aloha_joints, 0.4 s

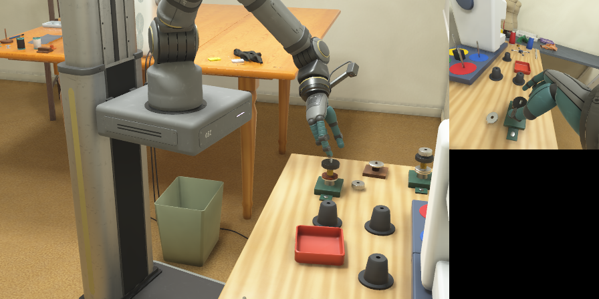R joints 46 37 58 125 81 -69 -4, 489 -76 91, 51 -6 -86, -3 -100 5, 32, tips 13 8 105, 12 70 106, 6 36 62. Torso joints 488. Base. Camera 842 -1147 544, -45 80 -38, 87 49 0
[0.800, 0.639, 1.008, 2.183, 1.410, -1.202, -0.065, 0.40, 0.013, 0.008, 0.105, 0.012, 0.070, 0.106, 0.006, 0.036, 0.062, 0.488, 0.000, 0.000, 0.000]

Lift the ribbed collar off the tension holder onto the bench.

[0.729, 0.711, 0.929, 2.212, 1.321, -1.288, 0.279, 0.41, 0.012, 0.008, 0.105, 0.012, 0.071, 0.106, 0.006, 0.036, 0.062, 0.488, 0.000, 0.000, 0.000]
